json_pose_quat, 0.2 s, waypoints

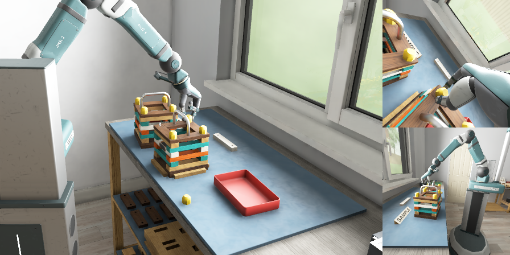R 325 -488 174, -12 6 -99, 55 -82 -12, 11, tips 17 27 125, 15 62 125, 7 44 64. Base. Camera -1079 -396 714, 92 -7 -38, -6 -100 3
{"arm": {"position": [0.325, -0.488, 0.174], "rotation": [0.047, -0.954, -0.292, 0.051], "gripper": 0.011, "thumb": [0.017, 0.027, 0.125], "index": [0.015, 0.062, 0.125], "middle": [0.007, 0.044, 0.064]}, "base": [0.000, 0.000, 0.000]}

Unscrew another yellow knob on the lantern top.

{"arm": {"position": [0.326, -0.486, 0.174], "rotation": [0.007, -0.903, -0.410, 0.127], "gripper": 0.000, "thumb": [0.017, 0.045, 0.119], "index": [0.018, 0.046, 0.119], "middle": [0.006, 0.044, 0.063]}}
